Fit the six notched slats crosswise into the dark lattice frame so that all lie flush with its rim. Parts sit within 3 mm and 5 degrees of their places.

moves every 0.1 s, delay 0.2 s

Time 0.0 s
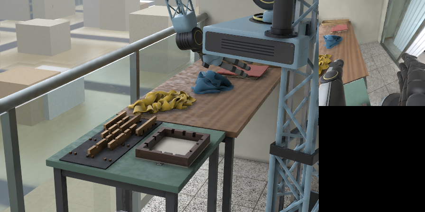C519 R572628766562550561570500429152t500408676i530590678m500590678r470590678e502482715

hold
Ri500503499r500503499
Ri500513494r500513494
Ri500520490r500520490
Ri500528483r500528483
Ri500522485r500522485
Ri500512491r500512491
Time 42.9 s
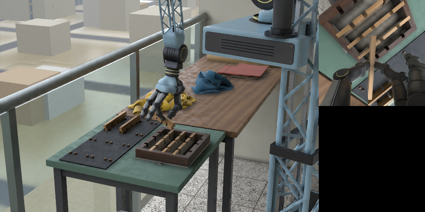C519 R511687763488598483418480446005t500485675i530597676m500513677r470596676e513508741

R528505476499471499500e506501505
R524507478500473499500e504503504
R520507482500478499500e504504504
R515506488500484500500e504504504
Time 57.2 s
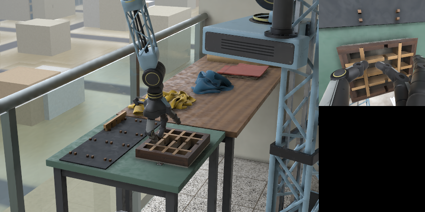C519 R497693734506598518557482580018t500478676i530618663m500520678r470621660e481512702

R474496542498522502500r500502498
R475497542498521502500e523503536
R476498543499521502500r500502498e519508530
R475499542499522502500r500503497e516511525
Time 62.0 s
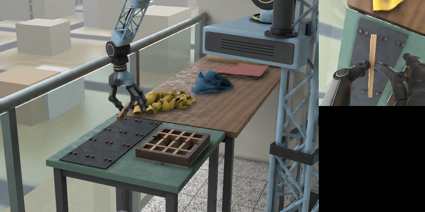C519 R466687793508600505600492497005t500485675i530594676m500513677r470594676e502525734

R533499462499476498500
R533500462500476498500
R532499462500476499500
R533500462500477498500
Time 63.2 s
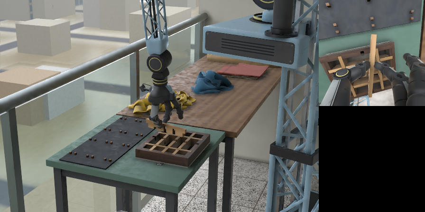C519 R508689745503599513550487586005t500485675i530594676m500513677r470594676e493506719

R510503489500493499500e491507489
Re497502496
hold
hold
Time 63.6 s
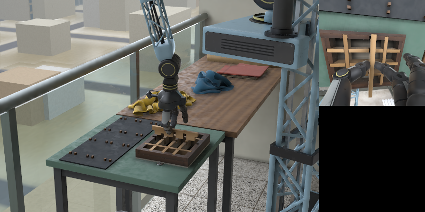C519 R513691740502599514538487591005t500485675i530594676m500513677r470594676e489510714

R501504501
R502510501
R501515500
R501516500501500499500
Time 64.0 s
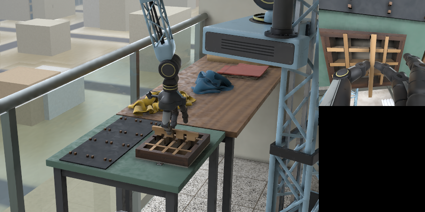C519 R513693740502599514539487591005t500485675i530594676m500513677r470594676e488512714

R500513500
R500510499
R500505499
R499502499
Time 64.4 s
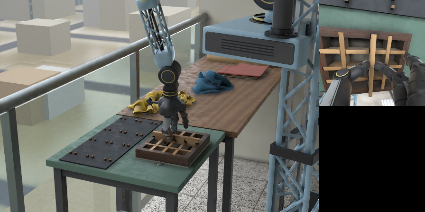C519 R513698740503599514538486591005t500485675i530594676m500513677r470594676e486518713

R498501499500500501500
R498501501499500501500
R499501502
R500501502
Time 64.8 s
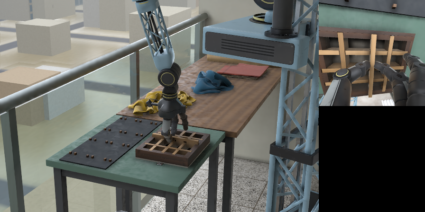C519 R513699740502599514539486591005t500485675i530594676m500514677r470594676e487519714

R500503501
R501505500
R500506499501500500500
R500506499502500499500
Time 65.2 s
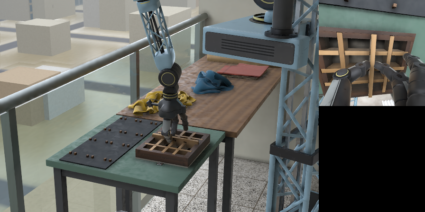C519 R513700740502599514539487591005t500485675i530594676m500513677r470594676e487520715

R500506500503500499500
R500505500503500499500
hold
hold
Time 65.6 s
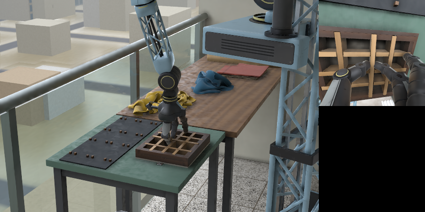C519 R513703740503599517539483591005t500485675i530594676m500514677r470594676e483523710

Rt500519491m500469484
Rt500506498m500489496
R500500500t500499500m500500501
Rm500501500
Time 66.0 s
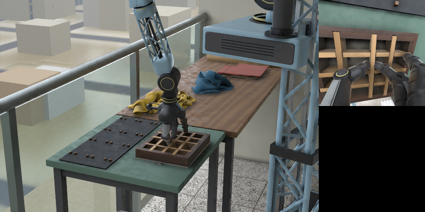C519 R513703740503598517539483591006t500485675i530594676m500514677r470594676e483524709

R500500500
R500498500t500500499m500500499
R500496500t500498499i500504498m500501499r500504498
R501493500m500501499
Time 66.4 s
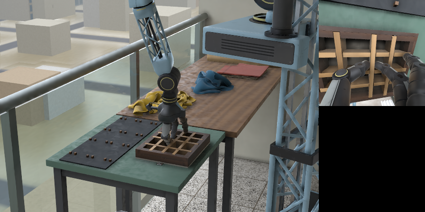C519 R513702740503598517538483591010t500483675i530594676m500516678r470594676e483523709

R501488500t500498500
R500483500t500498500m500502500
R502480497t500494501i500511495m500506501r500511495
R506479493t500490501i500518490m500509501r500518490
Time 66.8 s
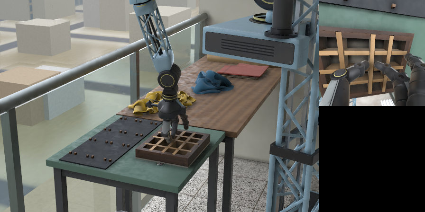C519 R513697740503598518539483591013t500481674i530598674m500517677r470597674e484518709

R509473489t500487501i500516490m500512501r500516490
R512465486t500486501i500515489m500512500r500515489e502467489
R513459485t500487501i500511492m500512500r500511491e504460487
R514457484t500487500m500512500r500508494e507458487
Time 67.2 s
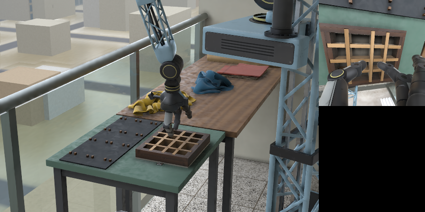C519 R516685735503598518538483591036t500469676i530616664m500529678r470616664e484507705

R514459484t500487500i500504497m500512500r500505496e509460487
R512462485t500487500m500512500e510462487
R510470488t500487500i500501499m500512500e509469490
R507478492t500487500m500512500e508477494
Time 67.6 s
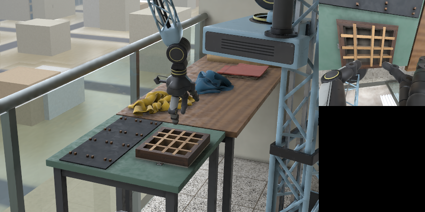C519 R523666728503598518539483591068t500453676i530624658m500545678r470624657e488490699

R504489496t500487500m500512500e504488497
Rt500487500m500512500
Rt500488500i500502498m500512500
R500500500t500488500m500512500
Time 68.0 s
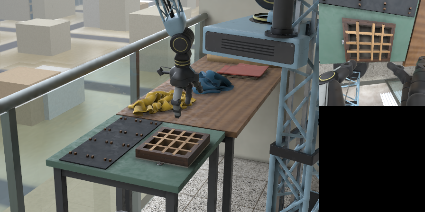C519 R524662727503598518538483591094t500441676i530623658m500557678r470624657e489484697

Rt500487500m500512500
Rt500487500m500512500
Rt500488500m500511500
Rt500488500m500511500
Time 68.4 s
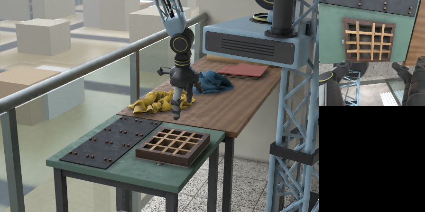C519 R524662727503598517538483591126t500425676i530623659m500574678r470624657e490484697

Rt500487500m500511500
Rt500488500m500511500
hold
hold
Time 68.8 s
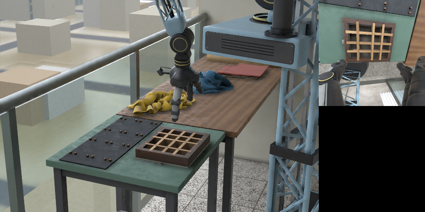C519 R524662727503598517538483591152t500411676i530623659m500587678r470624657e490484697

hold
hold
hold
hold
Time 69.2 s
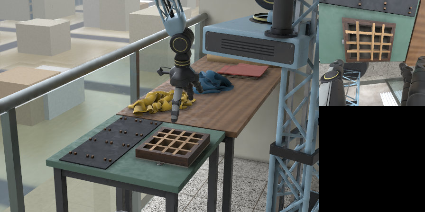C519 R524662727503598517538483591152t500407676i530623659m500590678r470624657e490484697

hold
hold
hold
hold
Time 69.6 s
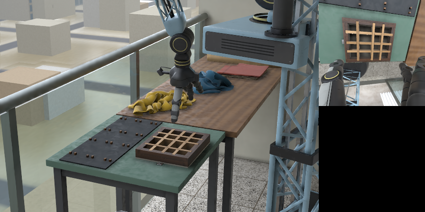C519 R524662727503598517538483591152t500407676i530623659m500590678r470624657e490484697

hold
hold
hold
hold
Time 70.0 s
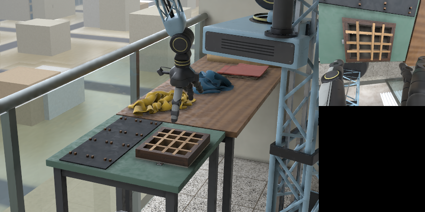C519 R524662727503598517538483591152t500407676i530623659m500590678r470624657e490484697

done
